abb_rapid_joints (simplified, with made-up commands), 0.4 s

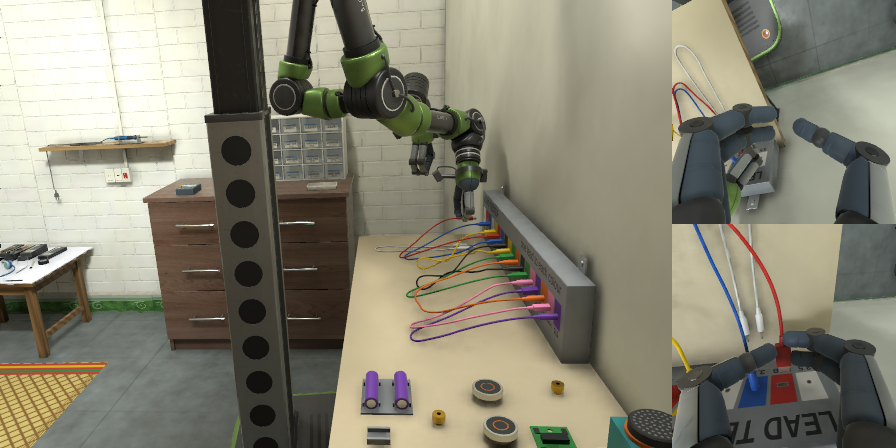R joints -41 14 66 -23 -107 -46, 411 26 862, -4 8 -100, 9 99 8, 9, tips 0 -16 127, 12 7 130, -12 13 130. L joints -25 -21 117 -39 -90 -98, 341 175 955, 0 -2 -100, 51 86 -2, 16, tips 0 17 130, 12 -16 130, -12 -16 130. Torso joints 801. Base. Camera 52 -1228 1225, 3 96 -27, 100 -4 -5
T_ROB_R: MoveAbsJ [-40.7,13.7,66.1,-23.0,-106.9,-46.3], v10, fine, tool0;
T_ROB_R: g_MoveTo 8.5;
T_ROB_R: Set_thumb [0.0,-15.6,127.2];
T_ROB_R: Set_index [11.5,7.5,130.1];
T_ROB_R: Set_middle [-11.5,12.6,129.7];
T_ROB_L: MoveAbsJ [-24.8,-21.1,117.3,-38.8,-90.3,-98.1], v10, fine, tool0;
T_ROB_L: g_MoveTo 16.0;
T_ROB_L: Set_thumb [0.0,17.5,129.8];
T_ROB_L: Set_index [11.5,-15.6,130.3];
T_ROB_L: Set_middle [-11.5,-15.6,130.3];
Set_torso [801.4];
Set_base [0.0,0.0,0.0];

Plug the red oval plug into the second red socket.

T_ROB_R: MoveAbsJ [-40.2,14.7,64.0,-23.1,-105.7,-46.4], v30, fine, tool0;
T_ROB_R: g_MoveTo 0.0;
T_ROB_R: Set_thumb [0.0,-11.7,125.8];
T_ROB_R: Set_index [11.5,3.6,128.3];
T_ROB_R: Set_middle [-11.5,9.1,128.1];
T_ROB_L: MoveAbsJ [-25.1,-21.1,117.2,-39.2,-90.5,-98.0], v10, fine, tool0;
T_ROB_L: g_MoveTo 15.7;
T_ROB_L: Set_thumb [0.0,17.3,129.7];
T_ROB_L: Set_index [11.5,-16.1,130.3];
T_ROB_L: Set_middle [-11.5,-16.0,130.2];
Set_base [0.1,-0.1,0.0];
